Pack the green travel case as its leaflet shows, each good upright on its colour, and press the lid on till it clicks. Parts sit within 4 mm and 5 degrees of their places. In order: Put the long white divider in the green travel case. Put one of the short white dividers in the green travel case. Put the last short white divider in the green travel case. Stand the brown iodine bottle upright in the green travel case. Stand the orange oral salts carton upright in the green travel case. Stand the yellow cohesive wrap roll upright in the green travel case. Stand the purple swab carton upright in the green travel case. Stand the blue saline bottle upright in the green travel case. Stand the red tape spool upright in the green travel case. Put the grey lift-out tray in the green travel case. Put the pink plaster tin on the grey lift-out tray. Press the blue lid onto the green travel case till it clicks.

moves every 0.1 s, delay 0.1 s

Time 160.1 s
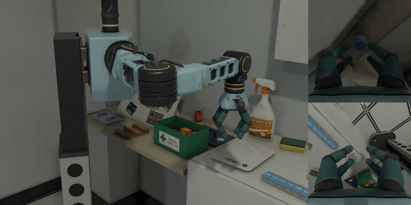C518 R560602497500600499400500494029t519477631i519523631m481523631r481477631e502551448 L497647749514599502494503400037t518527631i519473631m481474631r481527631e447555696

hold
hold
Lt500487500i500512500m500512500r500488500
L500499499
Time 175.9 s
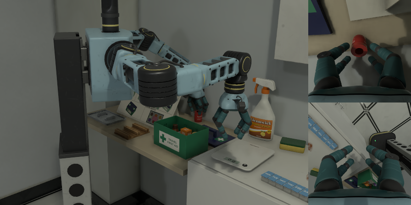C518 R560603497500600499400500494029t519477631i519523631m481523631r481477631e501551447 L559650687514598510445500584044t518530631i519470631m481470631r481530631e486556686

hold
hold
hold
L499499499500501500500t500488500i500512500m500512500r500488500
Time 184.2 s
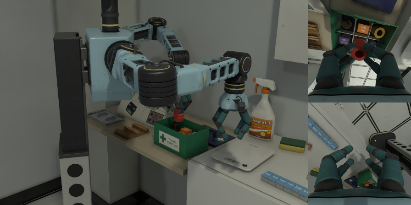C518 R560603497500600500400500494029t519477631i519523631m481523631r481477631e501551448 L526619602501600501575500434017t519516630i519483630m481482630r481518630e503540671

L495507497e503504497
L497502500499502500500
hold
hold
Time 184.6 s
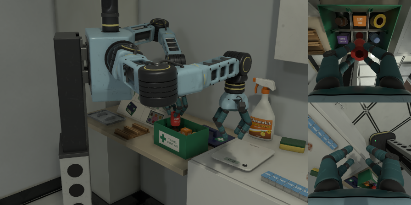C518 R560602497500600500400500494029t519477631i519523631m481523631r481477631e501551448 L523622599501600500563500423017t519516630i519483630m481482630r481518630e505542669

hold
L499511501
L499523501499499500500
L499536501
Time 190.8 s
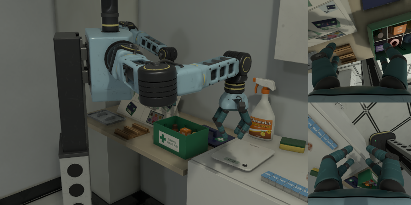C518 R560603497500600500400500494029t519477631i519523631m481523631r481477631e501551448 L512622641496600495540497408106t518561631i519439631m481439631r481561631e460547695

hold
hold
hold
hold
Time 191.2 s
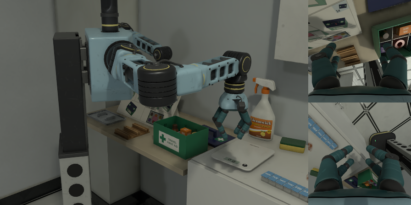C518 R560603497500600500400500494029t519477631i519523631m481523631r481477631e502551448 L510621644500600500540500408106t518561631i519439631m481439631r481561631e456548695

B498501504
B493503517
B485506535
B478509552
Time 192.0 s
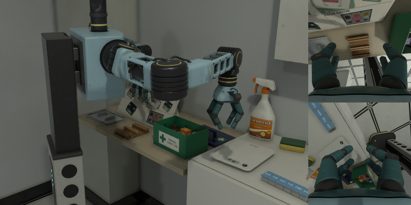C518 R558602520500600499403500476029t519477631i519523631m481523631r481477631e510551461 L482621656500600500556500417106t518561631i519439631m481439631r481561631e420548696

B481508546
B488505529
hold
hold
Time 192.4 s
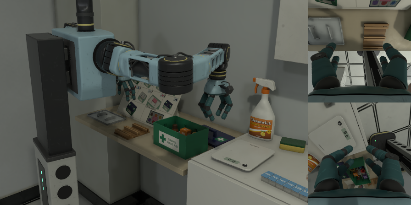C518 R554602537500600499407500463029t519477631i519523631m481523631r481477631e515551472 L460621661500600500567500426106t518561631i519439631m481439631r481561631e394548693

hold
hold
hold
hold
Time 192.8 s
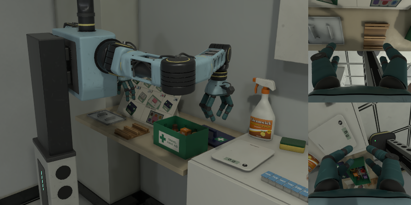C518 R555603537500600500407500463029t519477631i519523631m481523631r481477631e515551472 L461621661500600500567500426106t518561631i519439631m481439631r481561631e394548693

hold
hold
hold
L492505509
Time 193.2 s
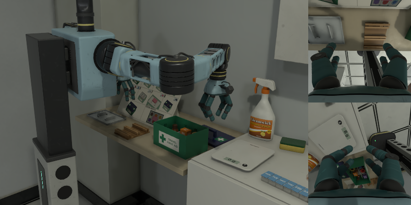C518 R554602537500600500407500463029t519477631i519523631m481523631r481477631e515551472 L461621661500600500567500426106t518561631i519439631m481439631r481561631e394548693

L484511520
L473519535
L465525546
L460529553
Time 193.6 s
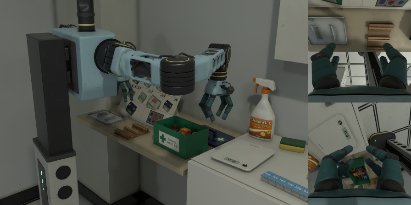C518 R555603537500600500407500463029t519477631i519523631m481523631r481477631e515551472 L457624666500600500567500426106t518561631i519439631m481439631r481561631e386551691

L458530556
L459530556
L460529554
L466525545
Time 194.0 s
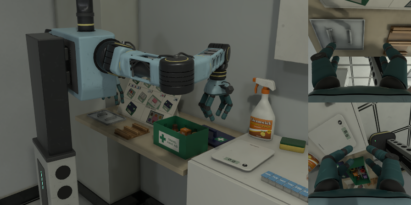C518 R554602537500600500407500463029t519477631i519523631m481523631r481477631e515551472 L444634684501600499567499426106t518561631i519439631m481439631r481561631e371556682

L473518535
L484511521
hold
hold
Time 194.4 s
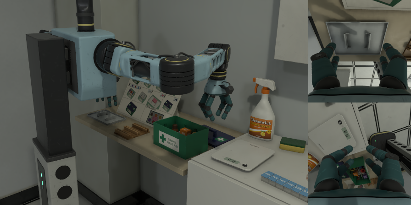C518 R554602537500600500407500463029t519477631i519523631m481523631r481477631e515551472 L434641697500600500567499426106t518561631i519439631m481439631r481561631e366556679

hold
hold
hold
hold
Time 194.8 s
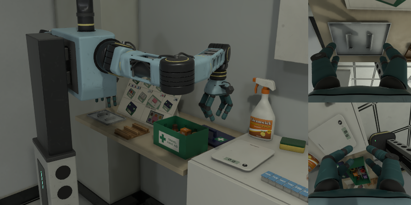C518 R555602537500600500407500463029t519477631i519523631m481523631r481477631e515551472 L433642698500600500567500426106t518561631i519439631m481439631r481561631e366556679

L500499499
hold
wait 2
L499508499
L499517499
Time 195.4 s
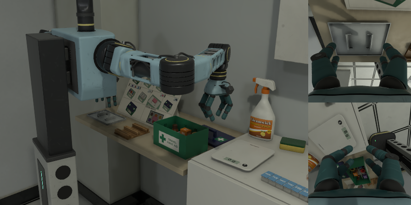C518 R555602537500600500407500463029t519477631i519523631m481523631r481477631e515551472 L434642698500600500567500426106t518561631i519439631m481439631r481561631e366556679

L499525499
L499528500500500500500e516495513
L498529499e518495514
L498529499
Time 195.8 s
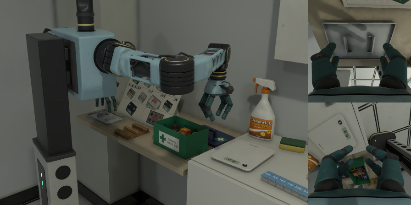C518 R555602537500600500407500463029t519477631i519523631m481523631r481477631e515551472 L434650698500600500567500426106t518561631i519439631m481439631r481561631e370555682

L499527499
L499524499
L499516500
hold
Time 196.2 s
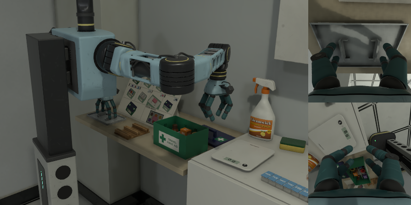C518 R555602537500600500407500463029t519477631i519523631m481523631r481477631e515551472 L433659698500600500567500426106t518561631i519439631m481439631r481561631e375555685

hold
Lt500494500i500506500m500505500r500494500
Lt500488500i500512500m500511500r500488500
Lt500488500i500512500m500511500
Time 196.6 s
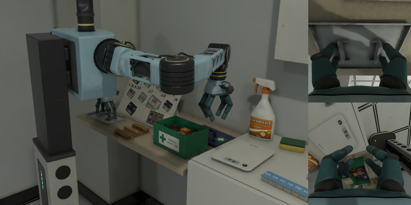C518 R554602537500600500407500463029t519477631i519523631m481523631r481477631e515551472 L433660698500600500567500426100t518558631i519441631m481441631r481559631e377555686

Lt500489500i500511500m500511500r500489500
Lt500499500i500501500m500501500r500499500
Lt500494501i500512502m500510502r500490502
Lt500487501i500523501m500522501r500480501
Lt500481500i500530500m500529500r500473500
Lm500527500
hold
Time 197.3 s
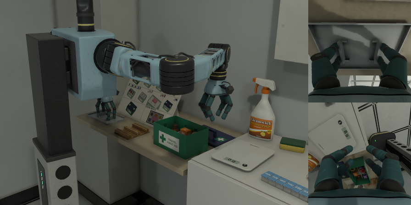C518 R555602537500600500407500463029t519477631i519523631m481523631r481477631e515551472 L433660698500600500567500426086t518550631i519448631m481448632r481551632e377555686

hold
L500486497500501500500
L502471492500503500500
L509458482500505500500
L519454471500507500500
L534461460500507500500
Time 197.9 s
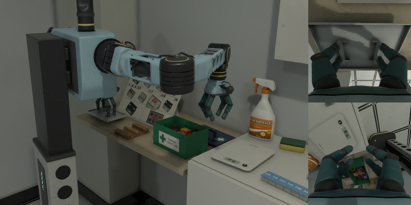C518 R555602537500600499407500463029t519477631i519523631m481523631r481477631e515551472 L434653696500600500565500424086t518550631i519448631m481448632r481551632e373554684

L547471452
L555479447499504500500
L557482446499503500500
L557483445499504500500e569503522
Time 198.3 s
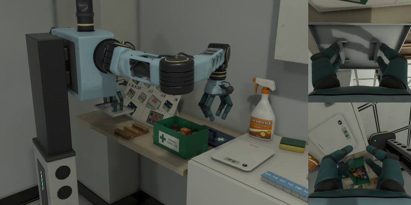C518 R554602537500600499407500463029t519477631i519523631m481523631r481477631e515551472 L448642682500600501560500420086t518550631i519448631m481448632r481551632e379554688

L557483445e577500517
L557483445500503500500
L557482446500503500500
L557482445499504499500
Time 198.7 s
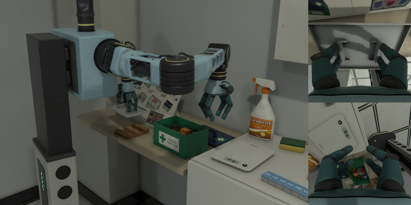C518 R555602537500600499407500463029t519477631i519523631m481523631r481477631e515551472 L468637664499600500557501418086t518550631i519448631m481448632r481551632e404555694

L557483445499504499500
L557483445
L557483446499503499500e573498472
L557482446499503499500e569495466
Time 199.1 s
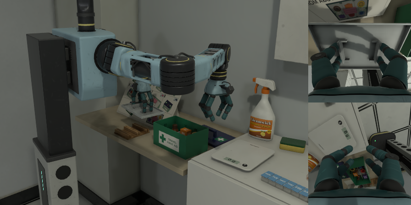C518 R555603537500600499407500463029t519477631i519523631m481523631r481477631e515551472 L488631646499600501554501416086t518550631i519448631m481448632r481551632e431555691

L557482446499503499500
L557483446500503499500
L556485446
L550495446499497498500
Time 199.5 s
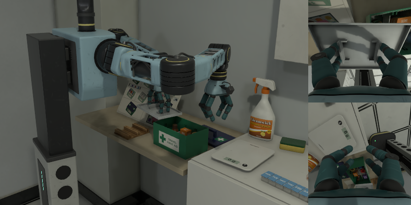C518 R555603537500600499407500463029t519477631i519523631m481523631r481477631e515551472 L508625628498600500551501414086t518550631i519448631m481448632r481551632e454554679

L542506447499491498500
L529516455499487498500
L518519465500486498500
L508515480500490498500
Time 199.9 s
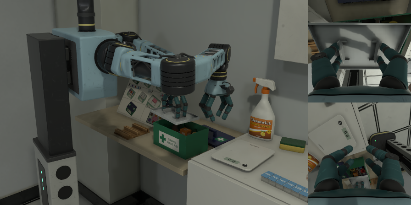C518 R555603537500600500407500463029t519477631i519523631m481523631r481477631e515551472 L523626610498600500557501418086t518550631i519448631m481448632r481551632e469557661

hold
hold
hold
hold
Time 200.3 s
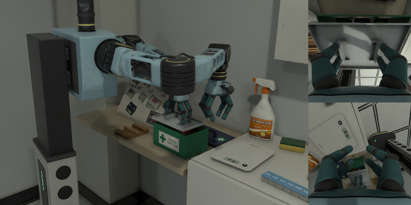C518 R555603537500600500407500463029t519477631i519523631m481523631r481477631e515551472 L526630604499600500564500423086t518550631i519448631m481448632r481551632e471559656

hold
hold
hold
L498499502
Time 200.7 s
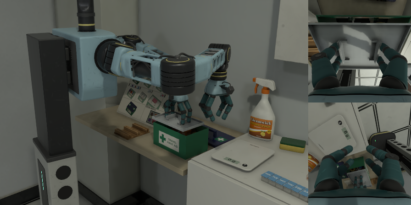C518 R555603537500600500407500463029t519477631i519523631m481523631r481477631e515551472 L526630604500600500564500423086t518550631i519448631m481448632r481551632e471559656

hold
hold
hold
hold
L503502499
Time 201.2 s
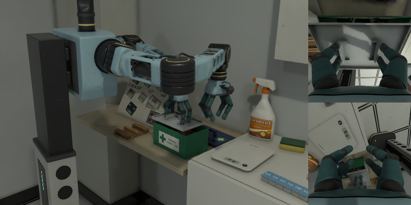C518 R555603537500600500407500463029t519477631i519523631m481523631r481477631e515551472 L526630605500600500564500423086t518550631i519448631m481448632r481551632e471559656

L507504498
L508507498
L507508498
L503509499
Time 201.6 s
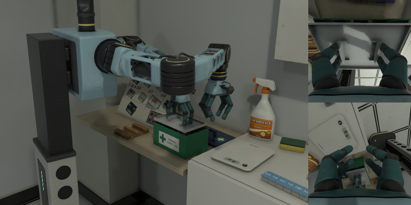C518 R555603537500600500407500463029t519477631i519523631m481523631r481477631e515551472 L528631604500600500564500423086t518550631i519448631m481448632r481551632e472560654

L501510499499500500500
hold
hold
hold
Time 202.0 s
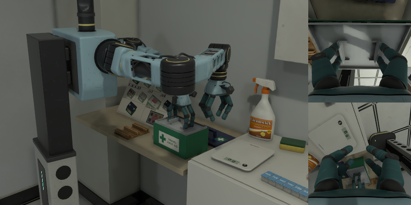C518 R555603537500600500407500463029t519477631i519523631m481523631r481477631e515551472 L529634604499600499564500423086t518550631i519448631m481448632r481551632e472562653

hold
L498505501500500499500
L498510501
L498514501
L498513500
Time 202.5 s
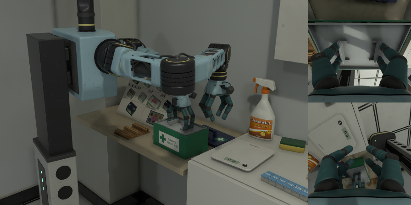C518 R555603537500600500407500463029t519477631i519523631m481523631r481477631e515551472 L529637604500600499564500423086t518550631i519448631m481448632r481551632e472563653

L498509500
hold
hold
hold
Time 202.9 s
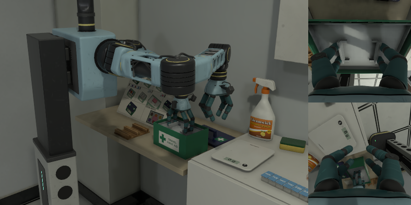C518 R555603537500600500407500463029t519477631i519523631m481523631r481477631e515551472 L529640604500600500564500423086t518550631i519448631m481448632r481551632e472564652

Lt500491501i500514501m500513501r500487501
Lt500499500i500499500m500499500r500499500
Lt500502500i500498500m500498500r500502500
Lt500504500i500496500m500496500r500504500
Lt500507500i500495500m500495500r500506500
Lt500507500i500495500m500495500r500506500
Lt500504500i500498500m500498500r500503500
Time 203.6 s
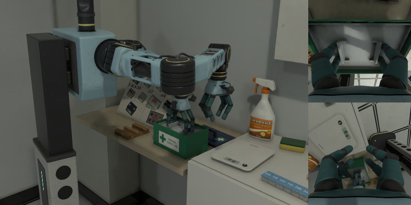C518 R555603537500600500407500463029t519477631i519523631m481523631r481477631e515551472 L529640604500600499564499423097t518556631i519443631m481443631r481556632e472564652

Lt500501500
L498494501500501500500t500499500
L498484502500503500500
L495477505500510500500
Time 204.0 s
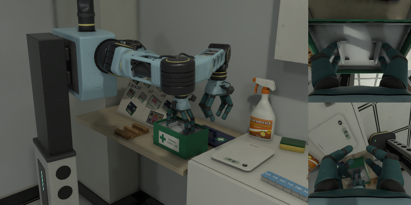C518 R555603537500600500407500463029t519477631i519523631m481523631r481477631e515551472 L529639604500600499563499423101t518558631i519441631m481441631r481558631e472564652

L492478510500521499500
L488484515500533500500
L485488519500541500500
L484491520501545500500
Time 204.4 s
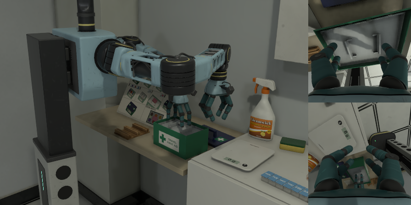C518 R555603537500600500407500463029t519477631i519523631m481523631r481477631e515551472 L526632607501600499541499409100t518558631i519441631m481442631r481558631e471560657

L483492521501547500500
L483492521500547500500t500488500i500512500m500512500r500489500
L483492521500547500500
L483492521500547500500t500488500i500512500m500511500r500489500
